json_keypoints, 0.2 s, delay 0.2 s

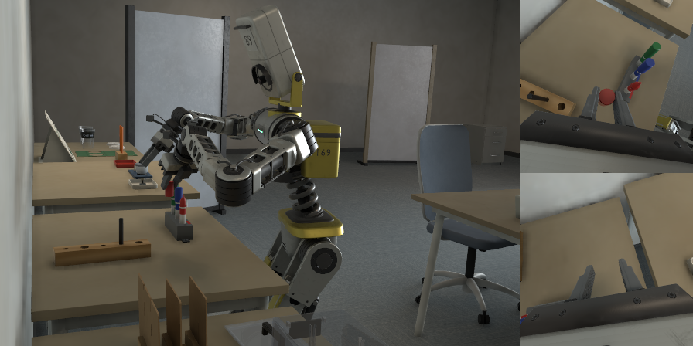R 467 -321 201, 63 11 -77, 17 -99 0, 44. L 390 38 193, 30 -57 -77, -89 -46 0, 25. Base. Camera 447 1745 547, -19 -97 -18, -98 18 4
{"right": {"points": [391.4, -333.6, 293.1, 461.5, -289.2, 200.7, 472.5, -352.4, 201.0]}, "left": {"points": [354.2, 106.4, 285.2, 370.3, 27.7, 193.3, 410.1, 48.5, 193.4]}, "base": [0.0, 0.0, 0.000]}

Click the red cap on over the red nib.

{"right": {"points": [391.5, -333.6, 293.3, 461.7, -289.1, 200.9, 472.7, -352.3, 201.1]}, "left": {"points": [351.2, 92.8, 285.3, 374.8, 18.8, 193.2, 393.4, 27.5, 193.3]}, "base": [0.0, 0.1, 0.000]}
